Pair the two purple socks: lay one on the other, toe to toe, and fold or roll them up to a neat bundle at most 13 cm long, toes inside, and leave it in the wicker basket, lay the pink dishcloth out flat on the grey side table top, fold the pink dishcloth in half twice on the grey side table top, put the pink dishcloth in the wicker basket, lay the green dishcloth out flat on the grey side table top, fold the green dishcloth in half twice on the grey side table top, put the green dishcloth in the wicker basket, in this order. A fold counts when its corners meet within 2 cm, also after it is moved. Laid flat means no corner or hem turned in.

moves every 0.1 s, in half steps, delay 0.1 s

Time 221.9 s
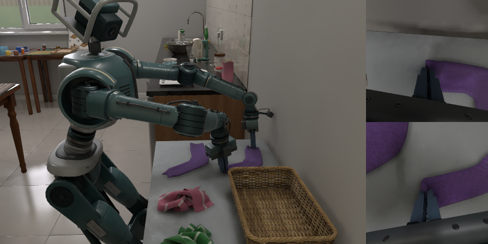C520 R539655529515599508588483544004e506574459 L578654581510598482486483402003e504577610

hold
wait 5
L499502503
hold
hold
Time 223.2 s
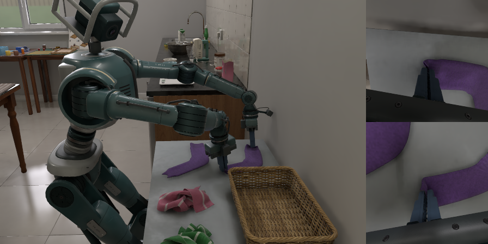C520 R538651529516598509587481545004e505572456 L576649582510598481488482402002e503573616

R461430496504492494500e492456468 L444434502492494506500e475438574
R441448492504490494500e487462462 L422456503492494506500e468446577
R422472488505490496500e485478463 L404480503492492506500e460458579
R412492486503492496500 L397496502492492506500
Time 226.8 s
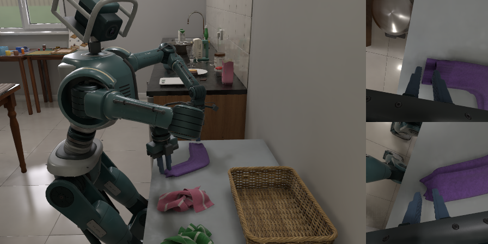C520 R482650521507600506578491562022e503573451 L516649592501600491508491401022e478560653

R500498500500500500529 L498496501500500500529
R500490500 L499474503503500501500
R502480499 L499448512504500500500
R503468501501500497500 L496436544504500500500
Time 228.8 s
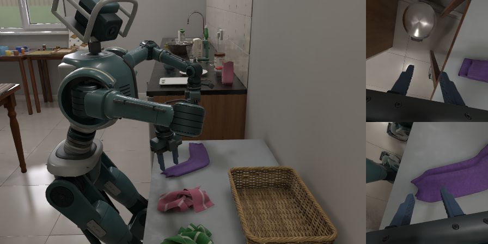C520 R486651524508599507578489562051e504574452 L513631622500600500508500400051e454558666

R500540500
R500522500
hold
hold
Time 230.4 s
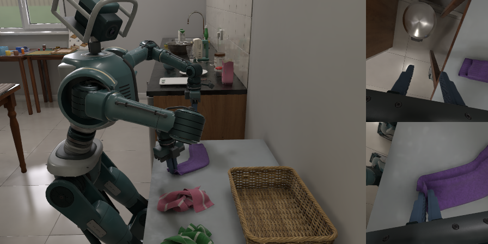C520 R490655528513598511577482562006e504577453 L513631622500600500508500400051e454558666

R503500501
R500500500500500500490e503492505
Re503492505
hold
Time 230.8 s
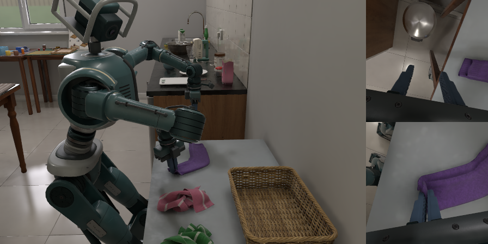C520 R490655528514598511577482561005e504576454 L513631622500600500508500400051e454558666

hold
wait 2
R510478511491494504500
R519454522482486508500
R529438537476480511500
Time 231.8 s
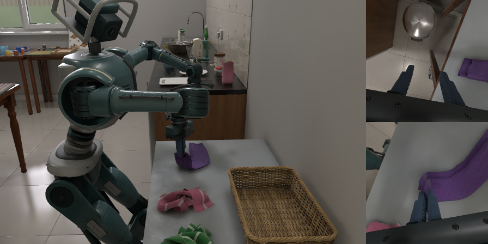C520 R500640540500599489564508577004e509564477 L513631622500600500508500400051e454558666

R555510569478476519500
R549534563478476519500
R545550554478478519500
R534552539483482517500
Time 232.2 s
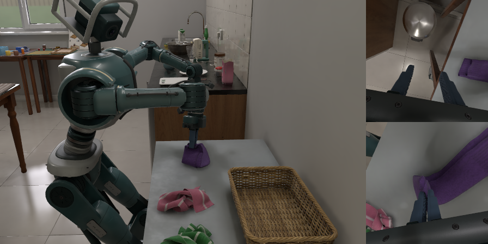C520 R511643554488595471546531583004e505572502 L513631622500600500508500400051e454558666

R524546528488486512500
R515530513494490505500
hold
hold
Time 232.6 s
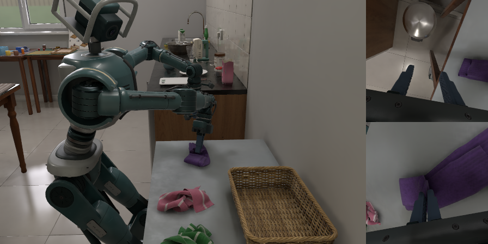C520 R515651560484591463536541584004e501578512 L513631622500600500508500400051e454558666

hold
hold
R500500500498500501517
hold
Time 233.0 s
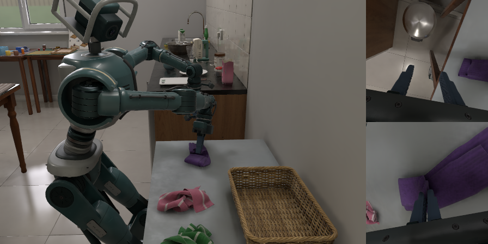C520 R515651560484591463536541584009e501578512 L513631622500600500508500400051e454558666

R500500500
R501500502502500499500
R506500513513500494500
R511500524524500489500
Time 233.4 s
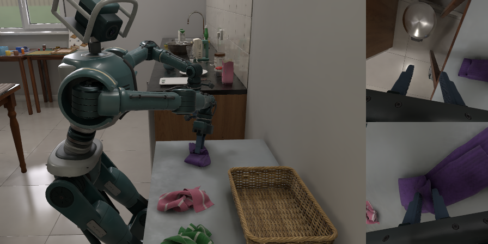C520 R516651561485593466536537585021e501578511 L513631622500600500508500400051e454558666

R514500531531500486500
R514500531530500488500e514488469
R509500520519502493500
hold
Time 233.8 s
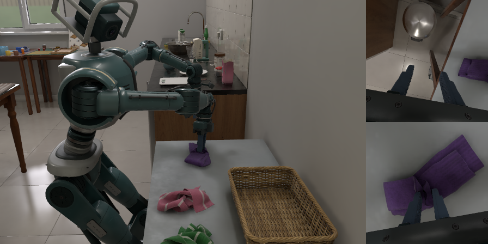C520 R518651566493598484539517590021e504575505 L513631622500600500508500400051e454558666

R500500500502500499500
hold
R500500500
hold
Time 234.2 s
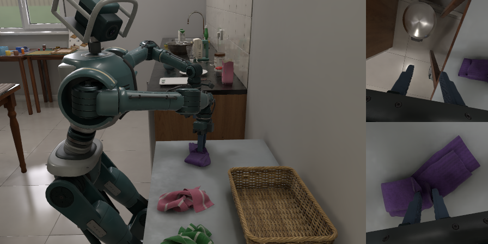C520 R518651566493599485539516591021e504575505 L513631622500600500508500400051e454558666

R500488500
R499466498504500498500
R498442490507500497500
R492426473509500496500
R484426448509500496500e520448415 Le500502500
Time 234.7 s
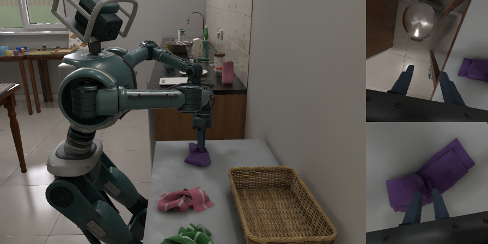C520 R518642565495599488539513591021e507569498 L513631622500600500508500400051e454558666

R476438421511500495500e515450387 Le500496500
R469452402512500497500e508460375
R467462396512500497500
R468472398509500496500 L501504488
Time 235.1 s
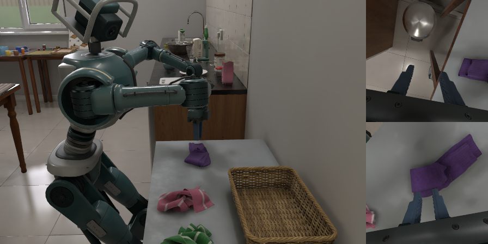C520 R512630548499600497540503592021e508560472 L513631622500600500508500400051e454558666

R471482405 L504510465496500502500
R471488405 L505514445494500501500
R469488395e463486398 L507518430493500499500
R467488387e451486391 L506518424493500499500e550490474
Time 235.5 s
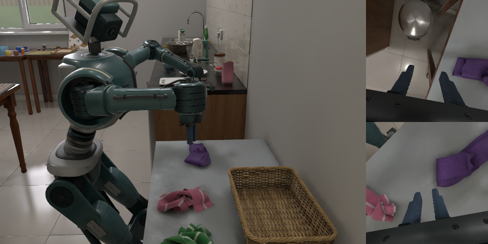C520 R506625527501600500540499592021e503557450 L514633613500600497509497400051e462557663

R465488384e438492388 L506518424493500499500e554492468
R464488386e427498391 L507518426493500499500e552496469
R466488394e420500401 L507518430491500500500
R471490410 L506514442493500499500
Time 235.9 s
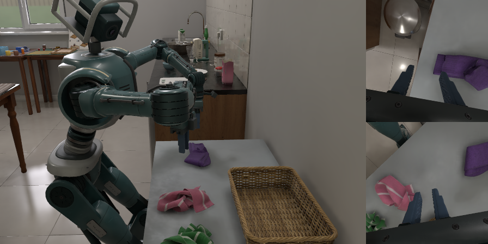C520 R499623506500600501540499592021e492556431 L515636599501600493508493401051e470556658

R478492429 L505510454495500498500
R488496455 L502508472
R495498480 L501504488
L501500497498500501500
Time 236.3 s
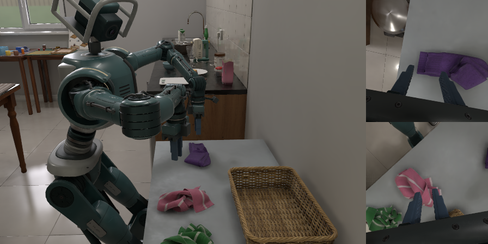C520 R494621490500600501540500592021e477558417 L516639589501599489508489401051e477557653

L500500500
hold
L500512500
L497532499
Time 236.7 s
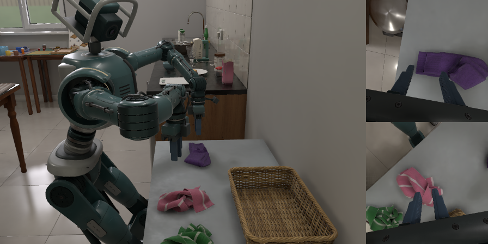C520 R494621490500600500540500592021e477557417 L516639589501599488508488401051e477557653

L497550499
L496558497
L497554499
L500544500e513512490
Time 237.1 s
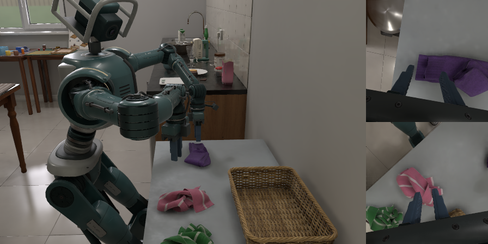C520 R494621490500600500540500592021e477557417 L515650588501599488508488401051e480563652

L502528499e511504490
L500512500e502504499
hold
hold
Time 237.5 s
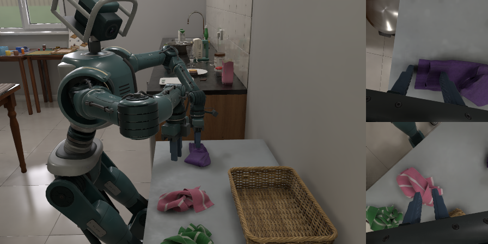C520 R494621490500600500540500592021e478557417 L516654588501599489508489401051e481563651

hold
L500506496496500500490
L500508491494500501480
L500506482491500500500
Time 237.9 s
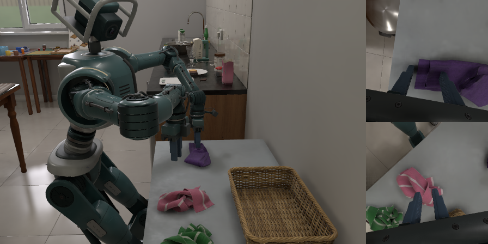C520 R494621490500600500540500592021e478557417 L515654589501599489508489401047e481563651

L501506478488500499484
L501506478
L500506482494502501488
L500508482
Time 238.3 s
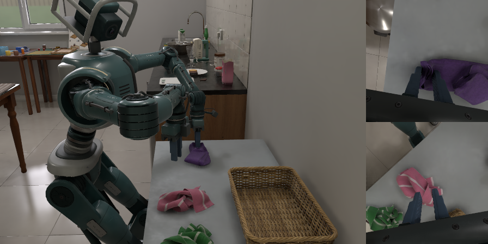C520 R494621490500600500540500592021e477557417 L516655586502599485509484402018e481564651

L499508485496500500485
L499506489
L500506496
L500502496
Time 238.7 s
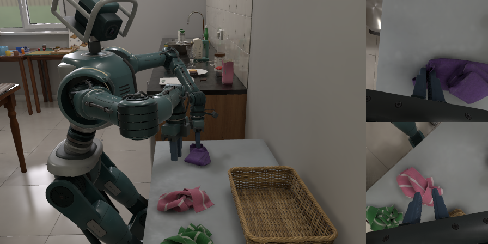C520 R494621490500600500540500592021e477557417 L516655583502598483508483402005e482565650

L498500496
hold
hold
hold
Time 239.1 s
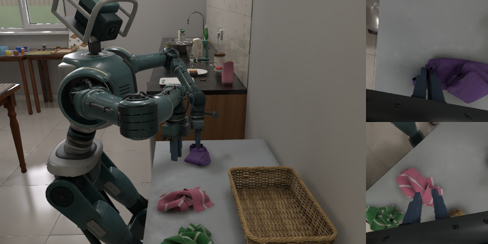C520 R494621490500600500540500592021e477557417 L516655583502598482508482402005e482565650

L498478490510508498500
L496452478521516492500
L496434462531520490500e542446449
L493430452535522490500e555442424
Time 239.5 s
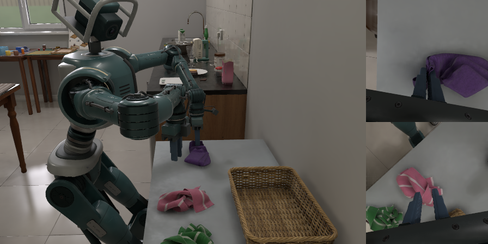C520 R494621490500600500540500592021e477558417 L515646578505600495499495400005e487559644

L490436441536524492500e559444399
L489450430536524492500
L488478422537524494500
L487502416536524496500
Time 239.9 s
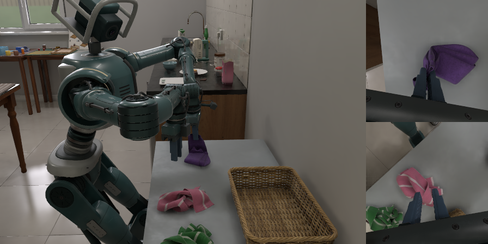C520 R494621490500600500540500592021e477558417 L513636563512597521482523404005e500549619

L488530422536524496500
L490548432534522497500
L491552449529518500500e509538383
L494544468522514499500e500530416
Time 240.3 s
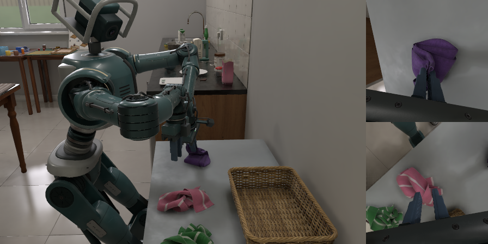C520 R494621490500600500540500592021e477558417 L511644549518589542468546417005e505556590

L497524484511508499500
hold
L500500500500500500500
hold
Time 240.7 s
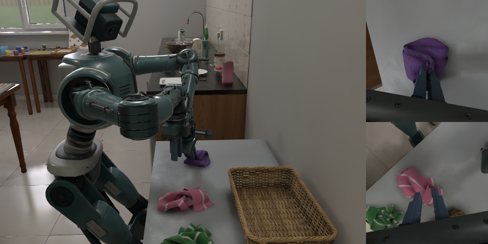C520 R494621490500600500540500592021e477557417 L511647547520587545466550420005e505558584

hold
L501500502500500500519
hold
hold
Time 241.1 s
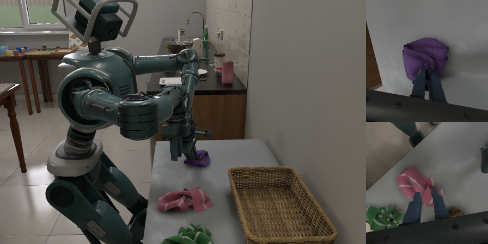C520 R494621490500600500540500592021e477557417 L511647547520587546466550420017e505558584

L499500498499500503500
L494500487486500507500
L488500475470500512500
L487500468461500516500
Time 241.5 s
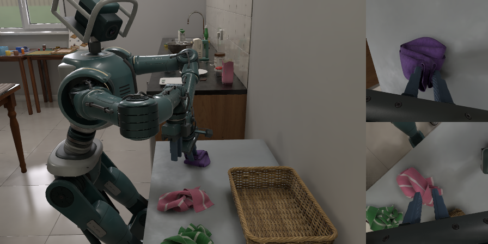C520 R494621490500600500540500592021e477557417 L510647544516592536464539416024e506558589

L487500468464500517500
L492500479476500511500
L497500493
hold
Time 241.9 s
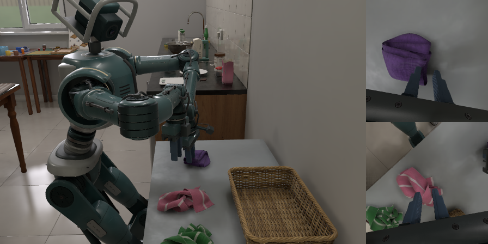C520 R494621490500600500540500592021e477557417 L508647540508598519461521410024e506560597

hold
hold
L499474503500504500500
L498446510499510503500
L495432536499514503500e489450547
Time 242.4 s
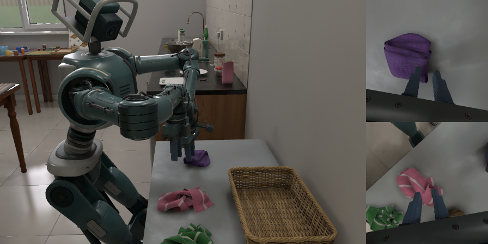C520 R494621490500600500540500592021e477557417 L508642540508598518458520412024e505557599

L488432568500516504500e481446577
L481450597498518505500e471458607
L477470617498520505500e458474628
L476482624498522505500e444484630
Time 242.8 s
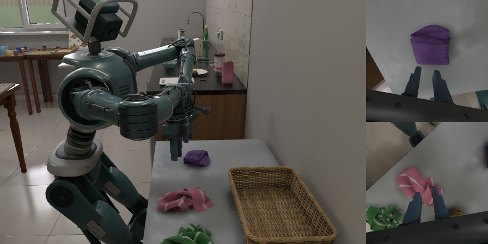C520 R494621490500600500540500592021e477557417 L505631556508598516448518417024e502549613

L475484626498520505500e427490632
L475484626500520504500e413496629
R501502506500504500540 L476486619500522504517e403506618
R509508533500524500540 L484492583498524505500e421510581
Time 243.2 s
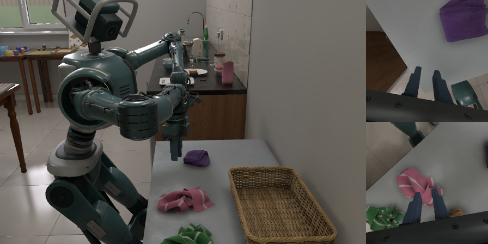C520 R494621490500600500541500591025e478557418 L498627586507599513433514427025e481547648

R518516562500546500540 L491496546499526507500
R525520581500558500540 L496500529499530507500
R526522589501564502540e576500586 L498500528498532505500
R525520592502568499540e567500590 L496500529496534506500
